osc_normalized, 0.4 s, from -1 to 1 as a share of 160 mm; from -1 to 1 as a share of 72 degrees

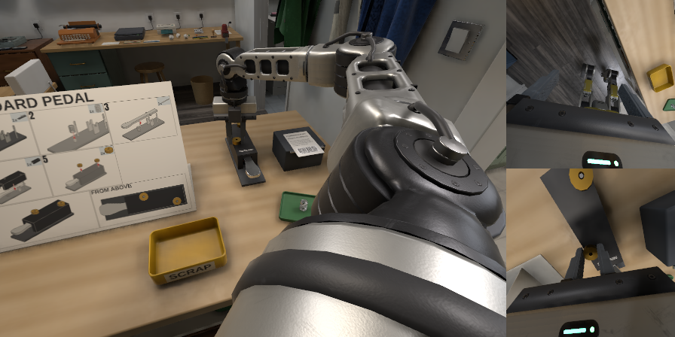R 402 -553 76, 0 0 -100, -85 -52 0, 24. L 367 168 315, 0 0 -100, 0 -100 0, 110. Base. Head -61 40. Camera 82 -75 446, 37 -67 -64, -87 -49 0

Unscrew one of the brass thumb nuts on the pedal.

[-0.001, -0.002, 0.001, -0.001, 0.000, 0.500, 0.36, 0.000, 0.000, 0.000, 0.000, 0.000, 0.000, -1.00, 0.000, 0.000, 0.000, 0.000, 0.000]
